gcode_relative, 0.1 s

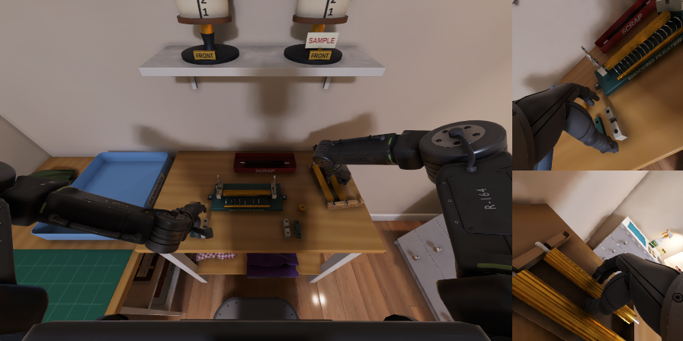R 563 -322 27, 0 0 -100, 10 -100 0, 35, tips 13 15 104, 20 64 105, 5 63 105, -8 34 56, -18 33 50. L 369 183 54, 0 0 -100, -100 -8 0, 74, tips 13 4 104, 20 -83 105, 5 -83 105, -8 -34 56, -18 -33 50. Base. Head 0 49. Camera 132 0 587, 66 0 -75, 0 -100 0

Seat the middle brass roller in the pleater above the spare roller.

T1 G91 G1 X0.0 Y0.0 Z0.0 A0.0 B0.0 C0.0 S32.5
T1 M100 (thumb) 0.0 1.9 -0.3
T1 M100 (index) -0.1 -1.2 -0.1
T1 M100 (middle) 0.0 -3.2 -0.1
T2 G91 G1 X0.0 Y0.0 Z0.0 A0.0 B0.0 C0.0 S74.6
